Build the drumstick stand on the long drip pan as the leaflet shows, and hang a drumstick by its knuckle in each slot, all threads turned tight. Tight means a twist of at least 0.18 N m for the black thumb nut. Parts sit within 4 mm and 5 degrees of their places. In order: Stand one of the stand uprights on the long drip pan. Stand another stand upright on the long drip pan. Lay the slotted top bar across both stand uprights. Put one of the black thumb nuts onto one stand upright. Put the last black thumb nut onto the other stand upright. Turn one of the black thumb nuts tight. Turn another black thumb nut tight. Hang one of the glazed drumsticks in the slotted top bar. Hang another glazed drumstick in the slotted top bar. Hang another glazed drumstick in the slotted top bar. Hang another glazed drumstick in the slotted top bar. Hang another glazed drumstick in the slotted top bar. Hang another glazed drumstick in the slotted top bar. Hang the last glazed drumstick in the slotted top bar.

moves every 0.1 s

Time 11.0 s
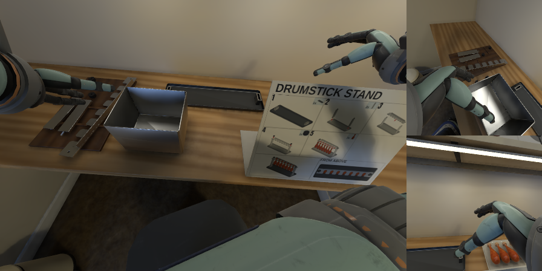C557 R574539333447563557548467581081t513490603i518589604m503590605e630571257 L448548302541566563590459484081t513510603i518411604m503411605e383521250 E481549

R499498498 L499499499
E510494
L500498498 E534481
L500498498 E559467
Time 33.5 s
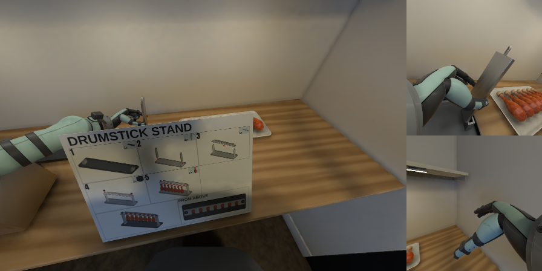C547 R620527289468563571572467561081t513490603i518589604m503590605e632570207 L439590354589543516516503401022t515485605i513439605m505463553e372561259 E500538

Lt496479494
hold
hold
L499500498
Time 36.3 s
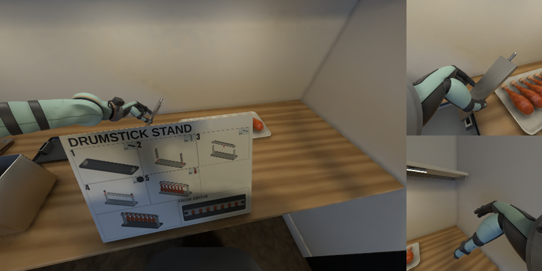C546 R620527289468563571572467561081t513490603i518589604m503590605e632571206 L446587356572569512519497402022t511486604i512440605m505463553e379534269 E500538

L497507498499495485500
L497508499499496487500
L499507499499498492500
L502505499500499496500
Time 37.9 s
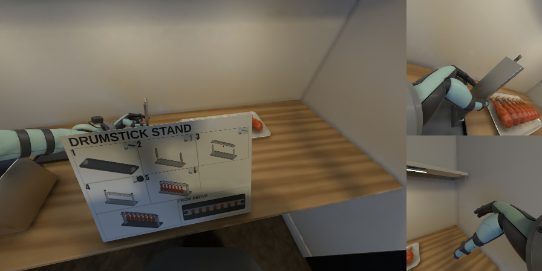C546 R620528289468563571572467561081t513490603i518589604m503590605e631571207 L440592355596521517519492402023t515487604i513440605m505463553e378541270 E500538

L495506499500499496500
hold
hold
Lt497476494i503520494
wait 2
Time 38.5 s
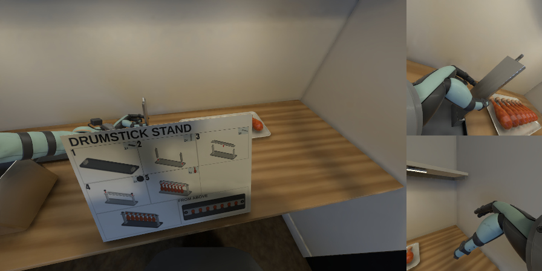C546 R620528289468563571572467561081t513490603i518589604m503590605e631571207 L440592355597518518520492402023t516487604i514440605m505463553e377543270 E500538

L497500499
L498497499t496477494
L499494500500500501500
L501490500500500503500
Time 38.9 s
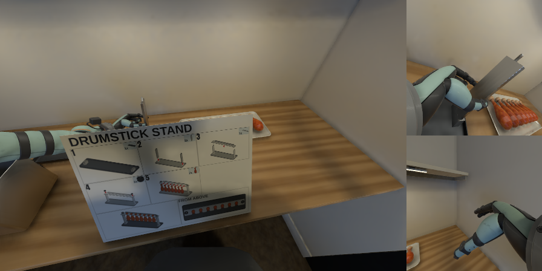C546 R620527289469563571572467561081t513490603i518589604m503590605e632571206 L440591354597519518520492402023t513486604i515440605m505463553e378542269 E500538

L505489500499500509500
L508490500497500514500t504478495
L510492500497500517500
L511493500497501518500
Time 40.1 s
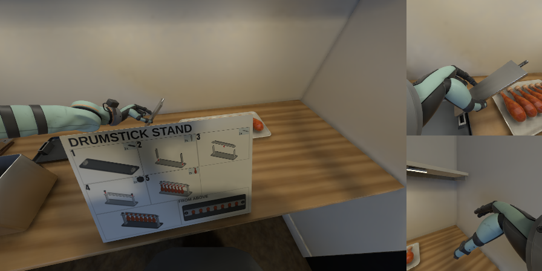C546 R620527289469563571572467561081t513490603i518589604m503590605e632571206 L446587356580558515523493403023t511486604i515440605m505463553e381531269 E500538

hold
hold
L499500499500499497500
L499502499500499494500
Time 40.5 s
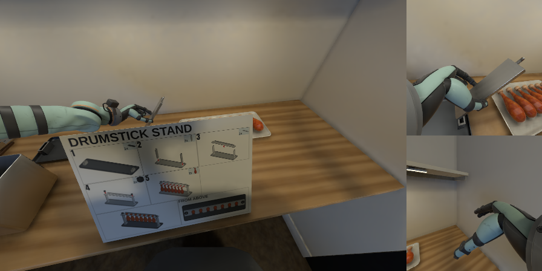C546 R620527289469563571572467561081t513490603i518589604m503590605e632571206 L446587356581557515523493403023t514486604i514440605m505463553e380532269 E500538

L497505499499498489500
L497508499499497485500
L497509499500497487500
L497509499500497491500
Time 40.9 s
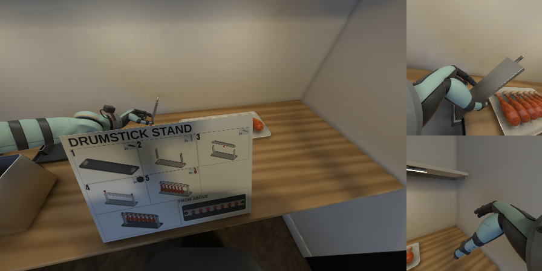C546 R620527289468563571572467561081t513490603i518589604m503590605e632571206 L446591356589541517525487404023t514486604i514440605m505463553e377542268 E500538

L500506499500498495500
L503503500500500497500
L502501499501500495500
L499500499502500492500
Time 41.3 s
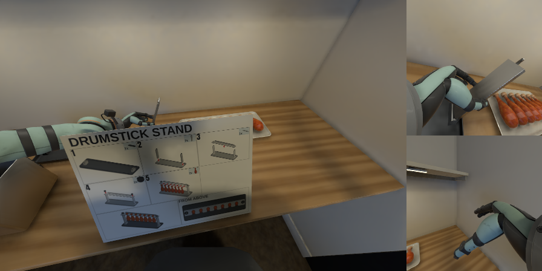C546 R620527289469563571572467561081t513490603i518589604m503590605e632571206 L446593356592534519525485404023t515486604i514440605m505463553e376548267 E500538

L494500498502500488500
L491499497503500486500
L491501497503500487500
L492502497502500489500
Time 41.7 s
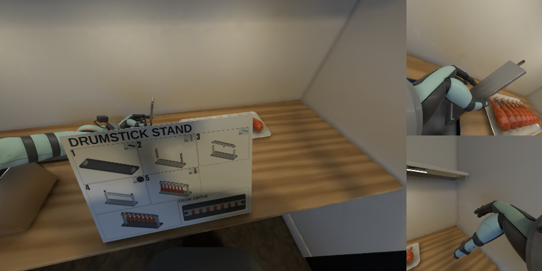C546 R620527289468563571572467561081t513490603i518589604m503590605e632571206 L443592356597516520522485404023t515486604i514440605m505463553e376550267 E500538

L493503497501500491500
L493504498501500492500t499477495
L493506499501500492500
L493507499501499493500
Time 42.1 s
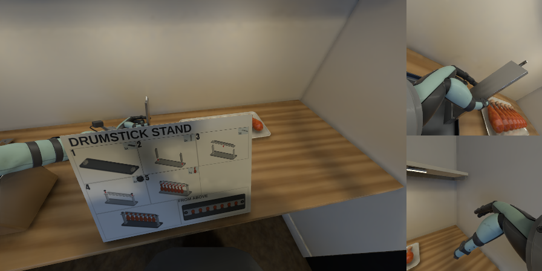C546 R620528289468563571572467561081t513490603i518589604m503590605e631571207 L441593356598502520520485403023t516487605i515440605m505463553e376553268 E500538

L494506499500499495500
L494505499500500496500
L496504499
hold
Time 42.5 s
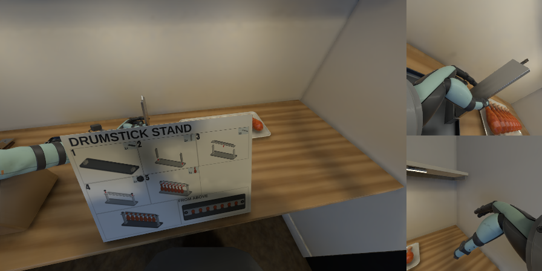C546 R620528289468563571572467561081t513490603i518589604m503590605e632571207 L440594355598495520519485403023t517487605i515440605m505463553e376555268 E500538

hold
hold
L498501499
L498498499t497476494
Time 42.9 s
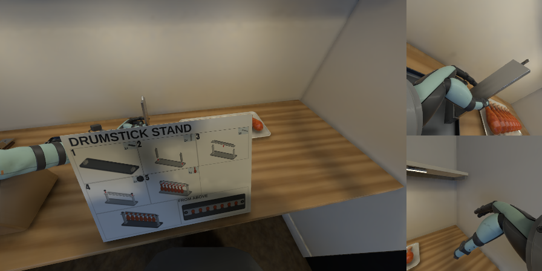C546 R620528289468563571572467561081t513490603i518589604m503590605e632571207 L440593355598495520519485403023t516487605i515440605m505463553e376555268 E500538

L499494499499500501500
L500490499499500503500
L503489500499500509500
L507490500498500514500
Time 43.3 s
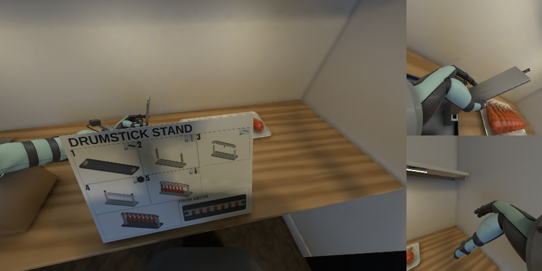C547 R620527289469563571572467561081t513490603i518589604m503590605e632571206 L441591355598505520521484403022t511486604i514439605m505463553e376552266 E500538

L508491500497500517500
L509493500497500518500t504478495
L508494500497500517500
L507495500497500514500
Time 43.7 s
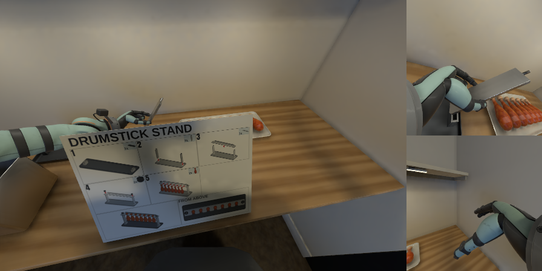C546 R620527289469563571572467561081t513490603i518589604m503590605e632571206 L444589356594528519524485404022t511486604i514439605m505463553e376545266 E500538

L504496500498500509500
L503497499499500505500
L501498499500500503500
L500498499t504477495
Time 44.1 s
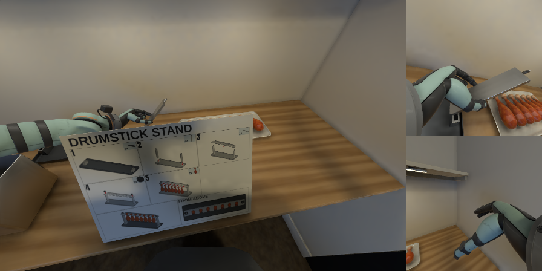C546 R620527289469563571572467561081t513490603i518589604m503590605e632571206 L445589356591538519526486404022t512486604i514439605m505463553e376543267 E500538

hold
hold
hold
hold
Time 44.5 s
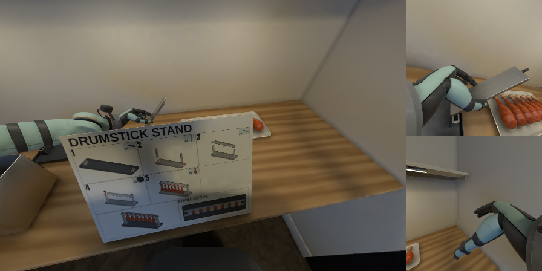C546 R620527289469563571572467561081t513490603i518589604m503590605e632571206 L445589356591538519526486404022t513486604i514439605m505463553e377543267 E500538

hold
Re501500500 Le503492504
Re501500500 Le506486506
Re501500500 Le509478509
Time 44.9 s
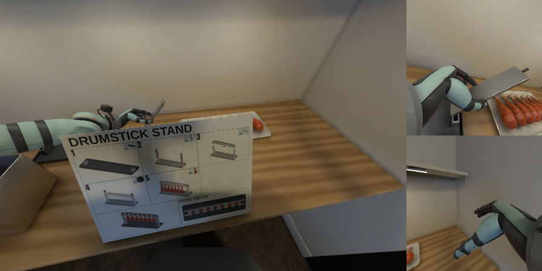C546 R620527289469563571572467561081t513490603i518589604m503590605e632571206 L446589356591538518525486404022t513486604i514439605m505463553e377543267 E500538

Re500499500 Le514469513
Le513476510
hold
hold
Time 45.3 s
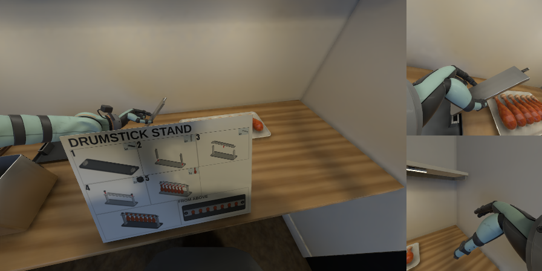C546 R620528289468563571572467561081t513490603i518589604m503590605e632571206 L445589356591538519526486404022t513486604i514439605m505463553e381533271 E500538

Lt504477495
hold
hold
L500499498500500498500
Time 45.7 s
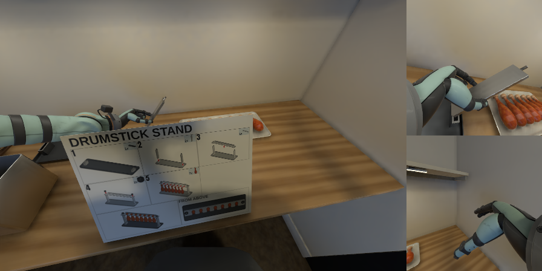C546 R620528289469563571572467561081t513490603i518589604m503590605e632571206 L445589356591537519526486404022t514486605i514439605m505463553e381533271 E500538

L500499498501500497500
L498500498502500495500
L497501498503501492500
L497502498503501490500
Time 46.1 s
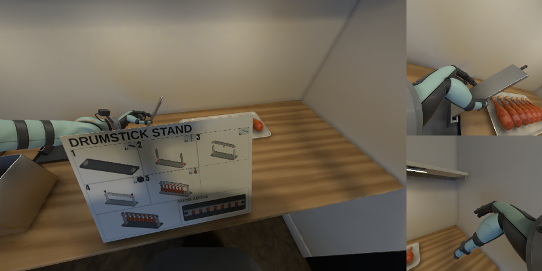C546 R620528289468563571572467561081t513490603i518589604m503590605e632571206 L445590356594528519524487404022t515486605i514439605m505463553e380535271 E500538

L497502499503500490500
L497502499503500491500
L498502498503500491500
L498501498503500490500
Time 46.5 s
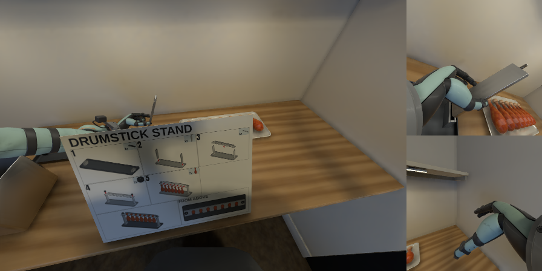C546 R620528289469563571572467561081t513490603i518589604m503590605e632571206 L444591356597513520522488403022t515486605i514439605m505463553e380540272 E500538

L497501498503500490500e503508506
L497502498503500491500
L498502499503500493500t501477494
L499502499
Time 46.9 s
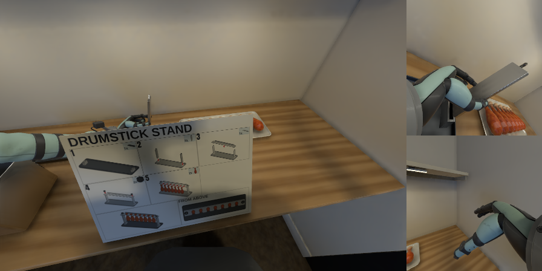C547 R620527289469563571572467561081t513490603i518589604m503590605e632570206 L443592355598501520520489403022t514486605i514439605m505463553e381543273 E500538

L499502499500500499500
L500501499500500499500
hold
hold
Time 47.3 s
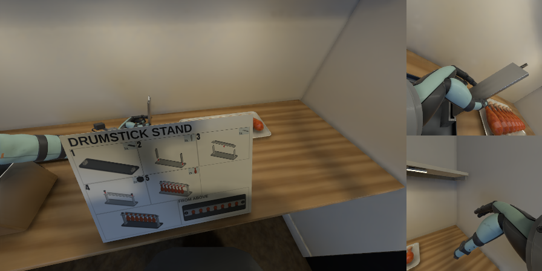C547 R620527289469563571572467561081t513490603i518589604m503590605e632570206 L443592355598500520520489403022t514486604i514439605m505463553e381544274 E500538

hold
hold
L499499499
L498500499
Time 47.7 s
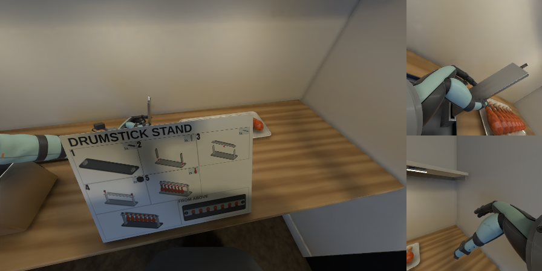C547 R620527289469563571572467561081t513490603i518589604m503590605e632570206 L443593355598500520520489403022t514486604i514439605m505463553e381544274 E500538

L498500499
L500500499
L501500499
L502500499
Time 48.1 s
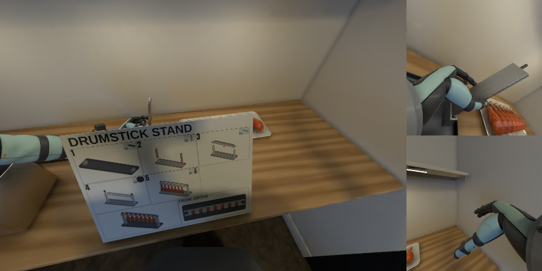C547 R620527289469563571572467561081t513490603i518589604m503590605e632570206 L443594355598500520520489403022t514486604i514439605m505463553e381545274 E500538

hold
L500500499
L499501499
hold
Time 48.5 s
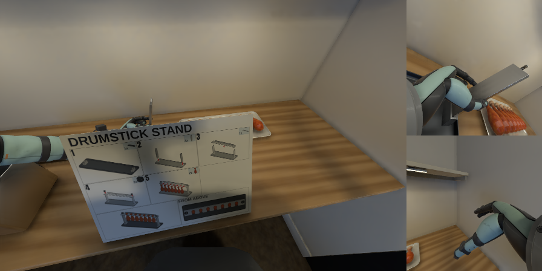C546 R620527289469563571572467561081t513490603i518589604m503590605e632570206 L443594356598500520520489403022t514486604i514439605m505463553e382545275 E500538

hold
L499499499
hold
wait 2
L499499499
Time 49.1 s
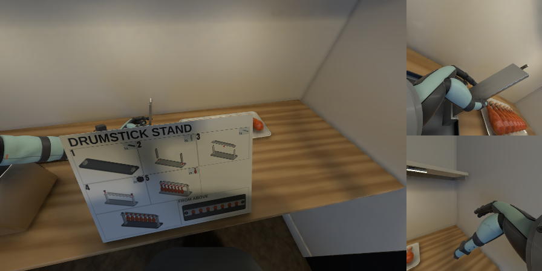C546 R620527289469563571572467561081t513490603i518589604m503590605e632570206 L443594356598500520520489403022t514486604i514439605m505463553e381546275 E500538

L498499499
L497500498
L495500498
L495501498
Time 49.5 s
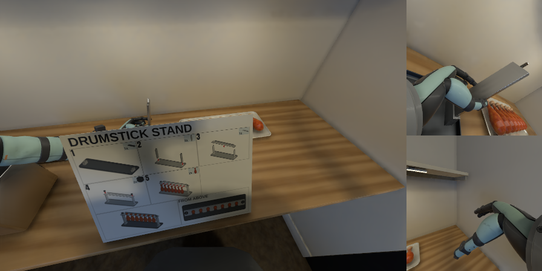C546 R620527289469563571572467561081t513490603i518589604m503590605e632570206 L441595355598500520520489403022t514486604i514439605m505463553e381546274 E500538

L495501497500501501500
L495501497500501502500
L495502498499500503500
L496502498499500504500
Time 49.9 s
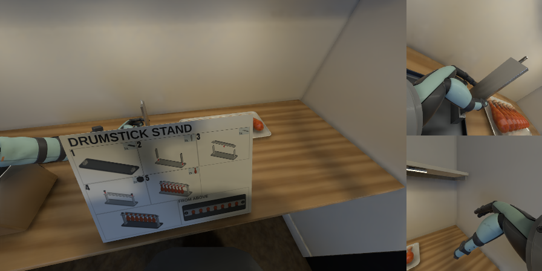C547 R620527289469563571572467561081t513490603i518589604m503590605e632570206 L440596355598502520520489403022t514486604i514439605m505463553e381545274 E500538

L497502498499500505500
L497502498499500506500
L497502499499500507500
L498503499499500508500
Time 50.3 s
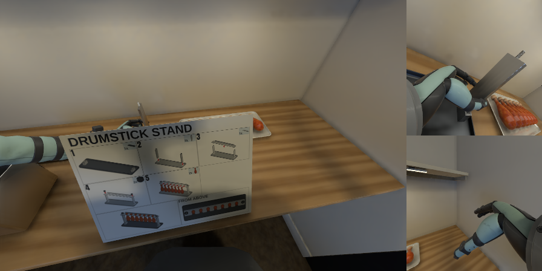C547 R620527289469563571572467561081t513490603i518589604m503590605e632570206 L438598355597512520521489403022t514486604i514439605m505463553e380544273 E500538

L499503499499500508500
hold
hold
hold
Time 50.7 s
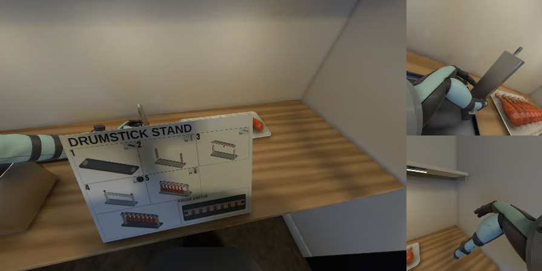C546 R620527289469563571572467561081t513490603i518589604m503590605e632570206 L438600355596519520522490403022t514486604i514439605m505463553e380543273 E500538

L500499499t500489498i500511498
Lt500499500i500501500
Lt500501500i500499500
L499499499t500501500i500498500
Lt500501500i500498500
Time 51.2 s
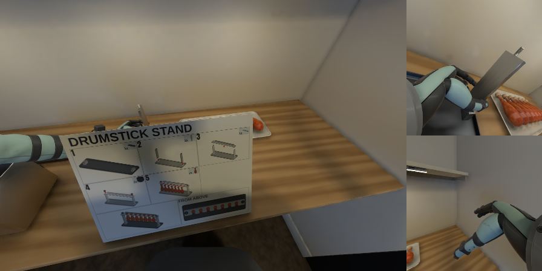C546 R620527289469563571572467561081t513490603i518589604m503590605e632570206 L438600355596519520522490403026t514488604i514437606m505463553e380543273 E500538

Lt500502500i500498500
Lt500507500i500492500m500501503
Lt499507500m500501506
Lt499504500i499494500m500501507
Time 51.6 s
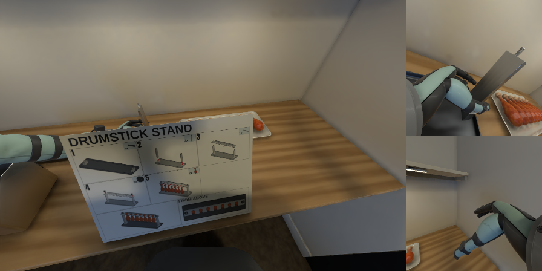C546 R620527289469563571572467561081t513490603i518589604m503590605e632570206 L438600355596519520522490403035t514494605i514430606m505464557e380543273 E500538

Lt499500500
Lm500500504
hold
hold
hold
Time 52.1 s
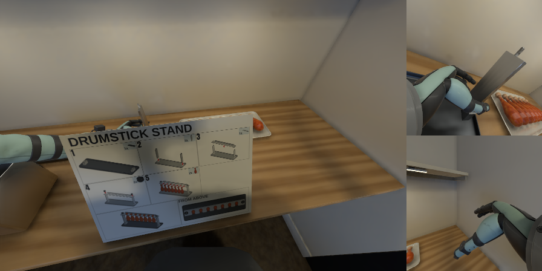C546 R620527289469563571572467561081t513490603i518589604m503590605e632570206 L438600355596519520522490403034t513493605i513428606m505464562e380543273 E500538

L495496498
L489492497
L482484496m500500501
L478475495
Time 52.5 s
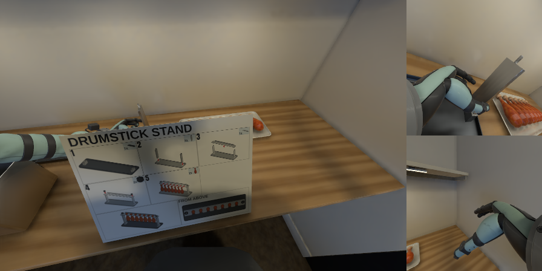C547 R620527289469563571572467561081t513490603i518589604m503590605e632570206 L433597354596519520522490403034t513493605i513428606m505464562e379540270 E500538

L481464495
L486458496
L491465498
L495477499
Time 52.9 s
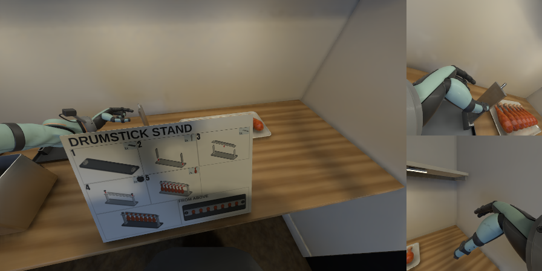C546 R620527289469563571572467561081t513490603i518589604m503590605e632571206 L427581353596519520522490403034t513493605i513428606m505464563e376532262 E500538

L497488499
hold
L500498499500500500500
L500499499
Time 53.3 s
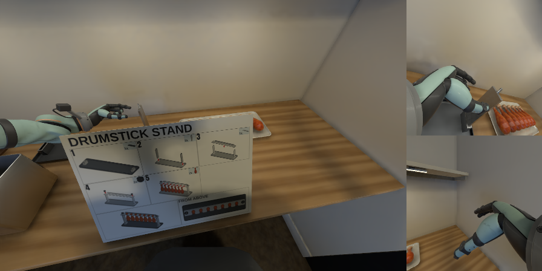C546 R620527289469563571572467561081t513490603i518589604m503590605e632570206 L426579352596519520522489403034t513493605i513428606m505464563e376531261 E500538

hold
L500498500501500501500
L500498504504499504500
L501498508507498509500
L501499512509497514500
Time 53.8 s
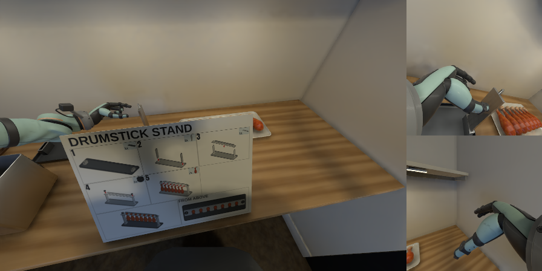C546 R620527289469563571572467561081t513490603i518589604m503590605e632570206 L426579355594525522524497403034t513493605i513428606m505464563e376531262 E500538

L501499515511496518500
L501499517512496522500
L500500517512497526500e499511504
L498501516511499529500e497516503
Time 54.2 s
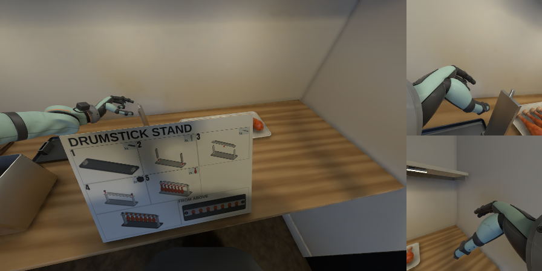C546 R620527289469563571572467561081t513490603i518589604m503590605e632571206 L426580363580549533525522406034t513493605i513428606m505464563e376534263 E500538

L496502512509501532500
Re500501500 L495503507506504534500e498515501
L493504500504509534500e498516500
L491505492502515535500e496516496
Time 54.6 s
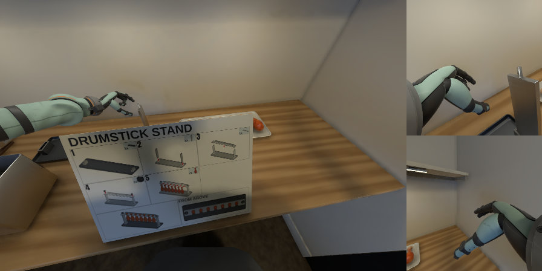C547 R620527289469563571572467561081t513490603i518589604m503590605e632570206 L424583367554576535508538408034t513493605i513428606m505464563e375541263 E500538

L488506484502520535500e495513493
L486506478502525534500e495511492
L485505475502529532500e495513492
L484503474503532529500e495511491
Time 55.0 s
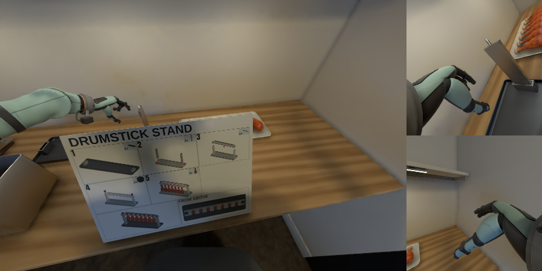C546 R620527289468563571572467561081t513490603i518589604m503590605e632571206 L417587359519595526459532415034t513493605i513428606m505464563e372547260 E500538

L485501474504533526500e496507492
L486498475505533522500e496506491
L488496477506531518500e496506491
L490495481506528515500e497506493
